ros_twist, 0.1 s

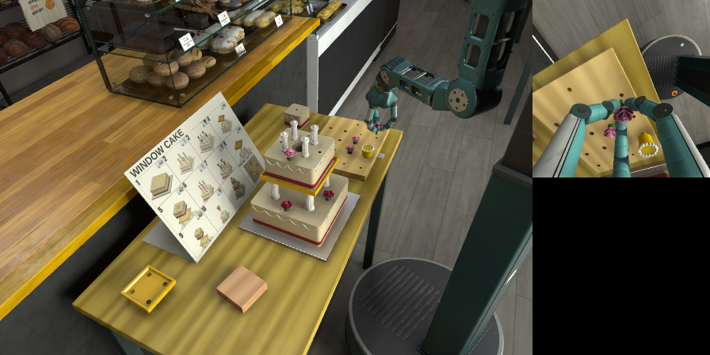R 364 -106 47, 0 0 -100, -82 58 0, 10, tips 0 -11 152, 12 7 152, -14 8 152. Base. Camera -256 841 782, 61 -46 -65, -65 -76 -7

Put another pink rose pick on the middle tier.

twist: {linear: {x: -0.031, y: 0.122, z: 0.168}, angular: {x: 0.01, y: 0.03, z: 0.38}}
gripper: {position: 0.000}
thumb: {thumb_x: 0.000, thumb_y: -0.007, thumb_z: 0.010}
index: {index_x: 0.000, index_y: 0.000, index_z: 0.000}
middle: {middle_x: 0.000, middle_y: 0.000, middle_z: 0.000}
cmd_vel: {linear: {x: 0.000, y: 0.000}, angular: {z: 0.00}}
